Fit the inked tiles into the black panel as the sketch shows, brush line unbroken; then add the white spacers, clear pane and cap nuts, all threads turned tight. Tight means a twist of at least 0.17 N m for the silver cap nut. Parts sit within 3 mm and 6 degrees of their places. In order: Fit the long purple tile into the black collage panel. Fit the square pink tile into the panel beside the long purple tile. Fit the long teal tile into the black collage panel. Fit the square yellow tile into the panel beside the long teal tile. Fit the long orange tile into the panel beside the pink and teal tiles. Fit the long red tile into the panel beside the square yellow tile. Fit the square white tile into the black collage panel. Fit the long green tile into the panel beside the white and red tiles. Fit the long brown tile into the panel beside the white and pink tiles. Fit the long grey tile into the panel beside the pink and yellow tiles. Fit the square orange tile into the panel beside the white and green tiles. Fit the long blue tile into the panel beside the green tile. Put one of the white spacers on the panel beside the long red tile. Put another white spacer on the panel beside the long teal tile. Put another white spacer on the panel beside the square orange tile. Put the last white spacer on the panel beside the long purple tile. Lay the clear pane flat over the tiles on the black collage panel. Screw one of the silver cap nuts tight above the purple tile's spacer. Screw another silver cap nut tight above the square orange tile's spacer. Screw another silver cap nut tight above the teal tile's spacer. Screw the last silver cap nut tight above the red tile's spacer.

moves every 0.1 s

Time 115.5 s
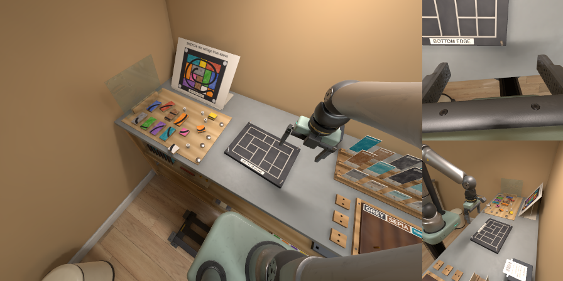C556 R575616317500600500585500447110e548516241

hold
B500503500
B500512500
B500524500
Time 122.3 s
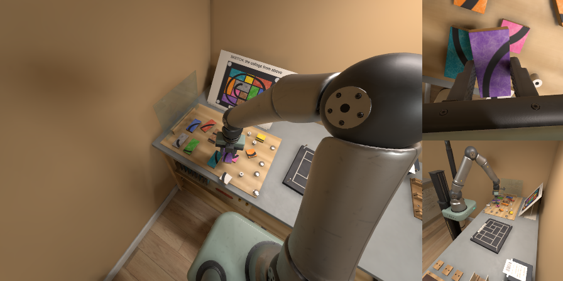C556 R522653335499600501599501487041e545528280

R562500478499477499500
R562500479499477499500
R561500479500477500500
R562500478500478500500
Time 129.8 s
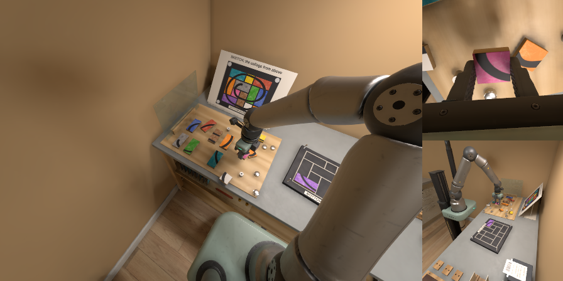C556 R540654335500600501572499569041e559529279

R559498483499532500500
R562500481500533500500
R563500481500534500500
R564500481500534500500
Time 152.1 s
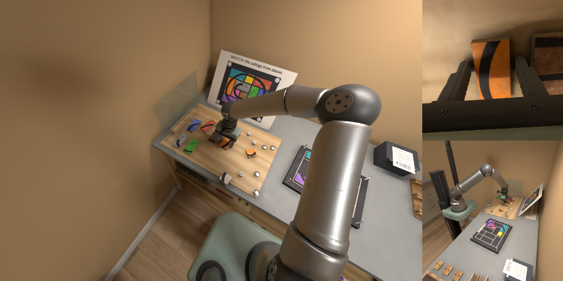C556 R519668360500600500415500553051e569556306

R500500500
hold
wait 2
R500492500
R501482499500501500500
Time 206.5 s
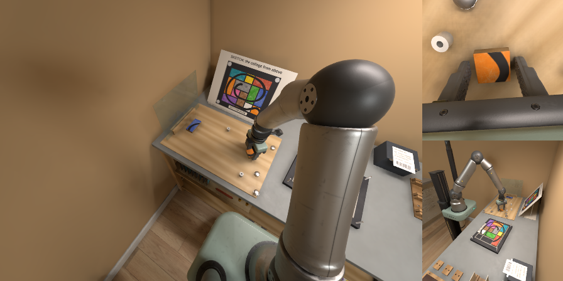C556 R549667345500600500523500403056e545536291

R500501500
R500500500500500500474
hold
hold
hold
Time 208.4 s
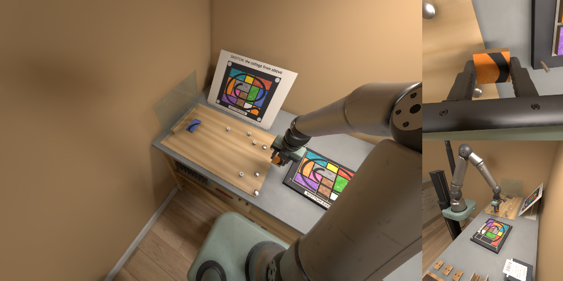C556 R576653325500600501581501441041e560524270

R549500464500464500500
R549500464500464500500
R548500464500464499500
R548500465500464499500
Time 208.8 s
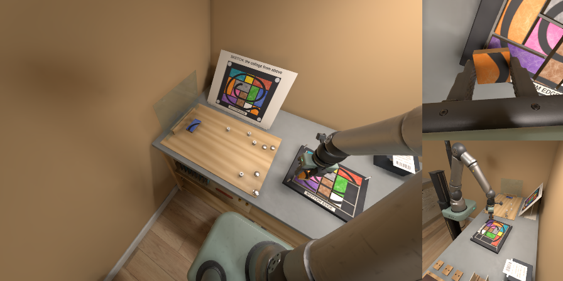C556 R598653309499600501600501492041e570523261

R549500465500464499500
R549500464499464500500
R548500464499463500500
R548500465500464500500
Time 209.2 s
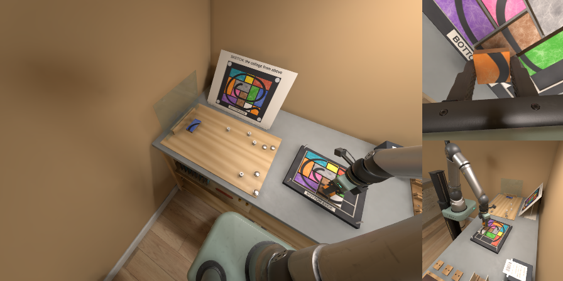C556 R619653293499600500589501546041e580524252

R543502469500467499500
R535506474500472499500
R522511483500482500500
R511513492500491500500
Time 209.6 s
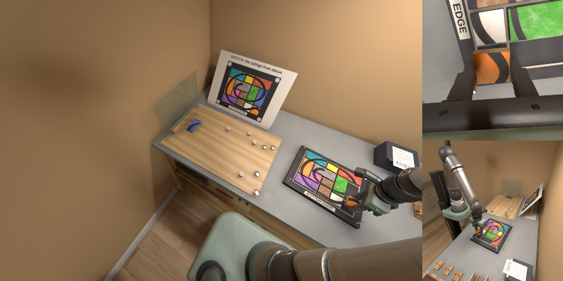C556 R634656282499600500564501577041e590527246

R504509498500496499500
hold
R500500500500500500500
hold
R500501500
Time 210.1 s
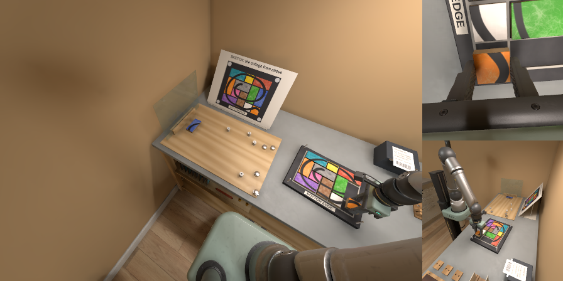C556 R636658281500600500561500579041e592529246

R500507500
R500513500
R500514500
R500511500
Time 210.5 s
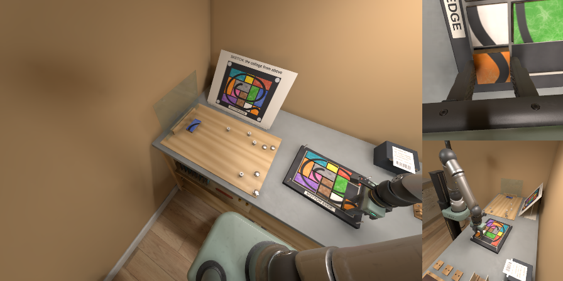C556 R636663281500600500561500579041e595531248

R500507500
R500505500
hold
hold
hold
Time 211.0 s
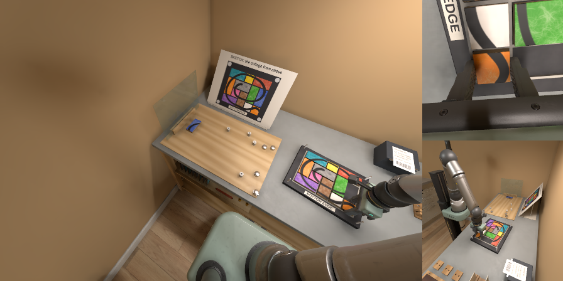C556 R636665281500600500561500579041e596532249

R500500500500500500510
hold
hold
hold
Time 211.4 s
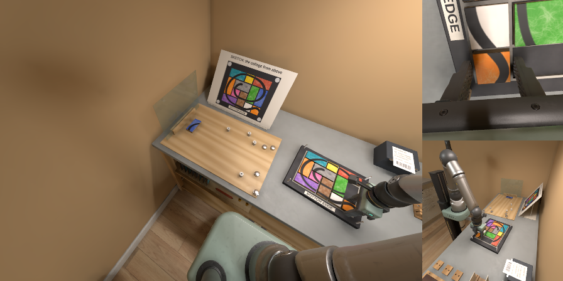C556 R636665281500600500561500579051e596532249

R500496500
R500488500
R496479502
R490473506
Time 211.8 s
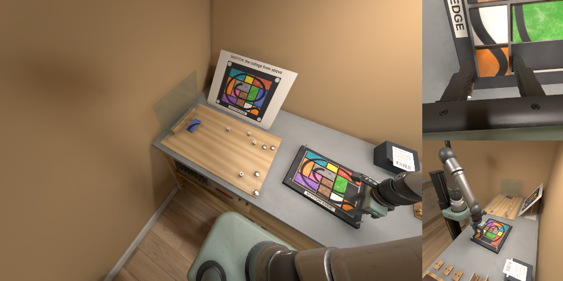C556 R634658282500600500561500579051e592529247

R479476514500499500500
R467487523
R457496530500499500540
R451500533500499500540
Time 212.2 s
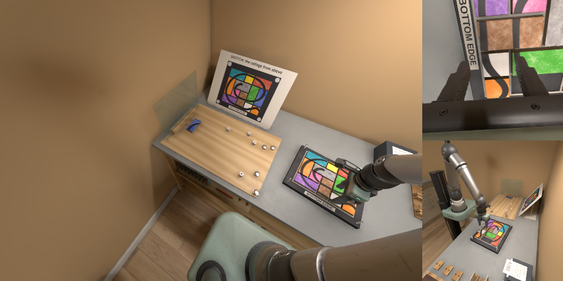C556 R619653293500600500560500580072e582524249

R449500534500499501540
R448500535500499501516
R449500535
R449500534500499500500
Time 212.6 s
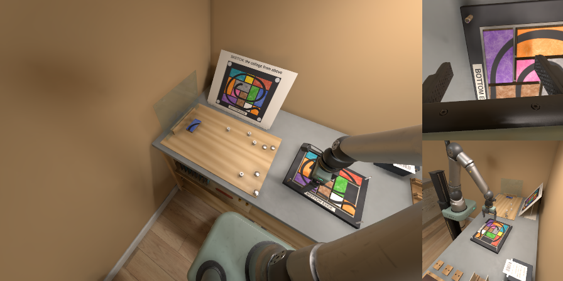C556 R596653308500600500559500581104e575523256

R449500534
R449500535
R449500535500499501500
R448500535
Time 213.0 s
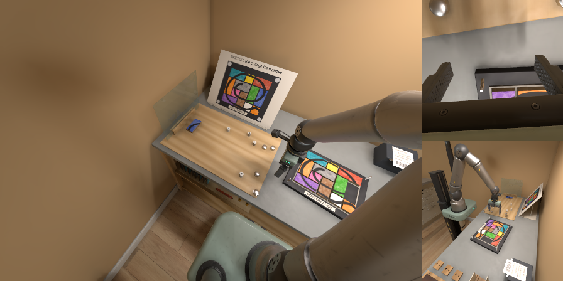C556 R573653324500600499558501582104e568524265

R448500534501499500500
R449500534501499500500
R449500535500499500500
R449501535500499500500
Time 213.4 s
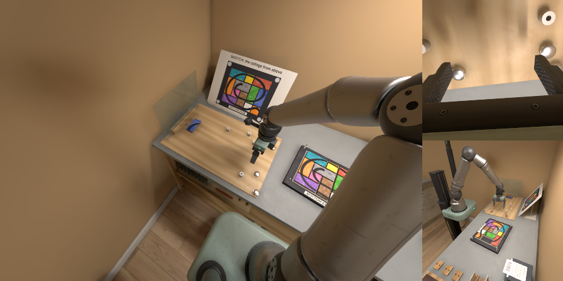C556 R550653339500600499557500582104e562528277

R449500535
R449500535501499501500
R449500534500499501500
R449500534500499500500
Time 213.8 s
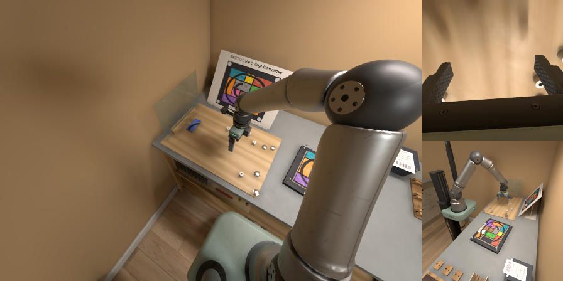C556 R527653354500600499556501583104e554535289

R449500535
R449500535501499500500
R449500534
R449500534500499500500
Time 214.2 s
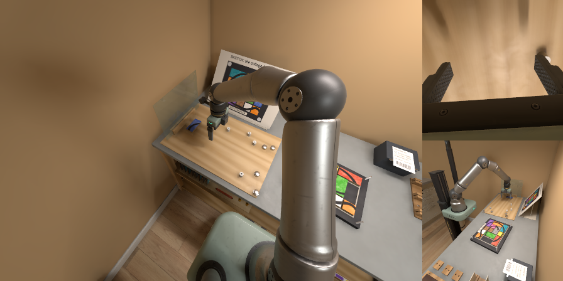C556 R505653370500600500555500584104e543545301

R448501535500498500500
R449501535
R452501532
R458502528501499501500
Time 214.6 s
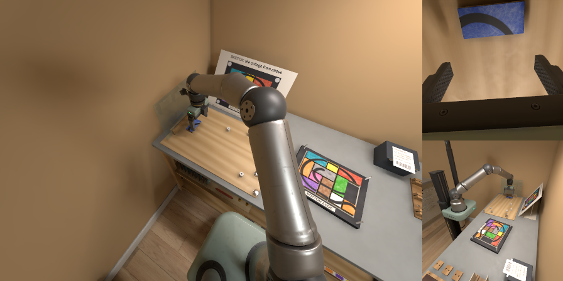C556 R483654385500600499553501585104e529561312

R469505521
R483510513
R493511506
hold
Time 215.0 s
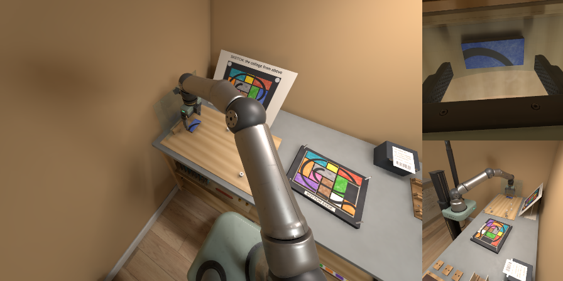C556 R476657389500600500553500585104e521572316

hold
hold
R500508501
R500517501
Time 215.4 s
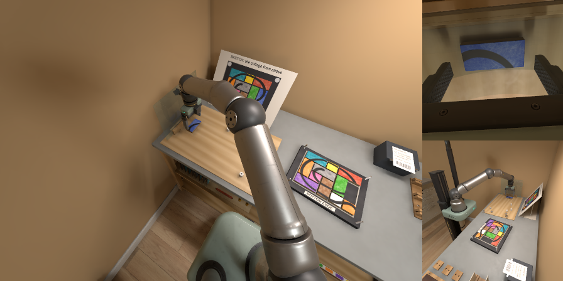C556 R476660390500600500553500585104e521573316

R501519500
R501515500
R500510500
R500506500
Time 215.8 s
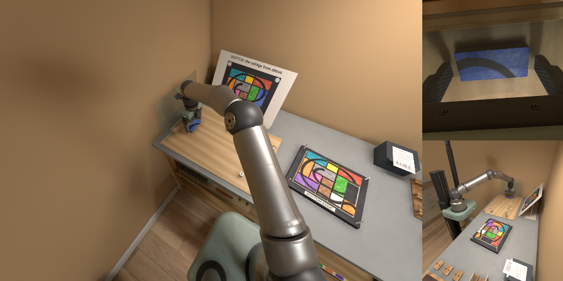C556 R476666390500600500553500585104e521576317

hold
R500501500
R500500500500500500473
hold
